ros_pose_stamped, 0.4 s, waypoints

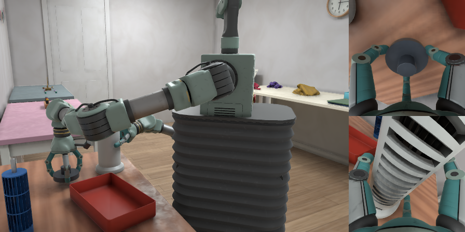R 515 65 861, 46 87 -14, 88 -47 0, 142, tips 0 -82 146, 71 42 146, -71 42 147. L 584 243 780, 0 0 -100, -67 75 0, 84, tips 0 50 146, 44 -25 146, -42 -25 146. Base. Camera -80 1092 1224, 27 -94 -22, -96 -28 0
right_pose: {position: {x: 0.5154, y: 0.0648, z: 0.8615}, orientation: {x: -0.649, y: -0.388, z: -0.560, w: 0.339}}
right_gripper: {position: 0.1421}
right_thumb: {thumb_x: 0.0000, thumb_y: -0.0822, thumb_z: 0.1463}
right_index: {index_x: 0.0708, index_y: 0.0416, index_z: 0.1464}
right_middle: {middle_x: -0.0708, middle_y: 0.0415, middle_z: 0.1469}
left_pose: {position: {x: 0.5840, y: 0.2425, z: 0.7801}, orientation: {x: 0.356, y: -0.934, z: 0.001, w: 0.001}}
left_gripper: {position: 0.0835}
left_thumb: {thumb_x: 0.0000, thumb_y: 0.0502, thumb_z: 0.1459}
left_index: {index_x: 0.0435, index_y: -0.0252, index_z: 0.1462}
left_middle: {middle_x: -0.0417, middle_y: -0.0254, middle_z: 0.1461}
base: {forward: 0.0000, left: 0.0000, turn_left: 0.000}

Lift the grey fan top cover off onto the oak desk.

right_pose: {position: {x: 0.5153, y: 0.0646, z: 0.8616}, orientation: {x: -0.649, y: -0.388, z: -0.561, w: 0.339}}
right_thumb: {thumb_x: 0.0000, thumb_y: -0.0817, thumb_z: 0.1461}
right_index: {index_x: 0.0707, index_y: 0.0415, index_z: 0.1465}
right_middle: {middle_x: -0.0703, middle_y: 0.0416, middle_z: 0.1465}
left_pose: {position: {x: 0.5845, y: 0.2432, z: 0.7536}, orientation: {x: 0.356, y: -0.934, z: 0.001, w: -0.001}}
left_gripper: {position: 0.0690}
left_thumb: {thumb_x: 0.0000, thumb_y: 0.0143, thumb_z: 0.1362}
left_index: {index_x: -0.0010, index_y: 0.0023, index_z: 0.1271}
left_middle: {middle_x: 0.0018, middle_y: -0.0010, middle_z: 0.1271}
base: {forward: -0.0001, left: 0.0000, turn_left: 0.000}
